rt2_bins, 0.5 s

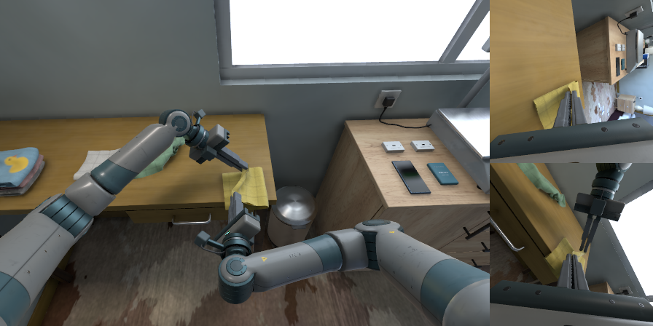R 518 3 891, 94 -1 -33, 24 -64 73, 2. L 638 -22 892, -1 -69 -72, -1 -72 69, 4. Base. Head -3 49. Camera 133 -3 1488, 66 -3 -75, -5 -100 0

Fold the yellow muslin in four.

0 126 141 107 85 129 144 255 126 141 114 106 128 130 243 128 128 128 128 128
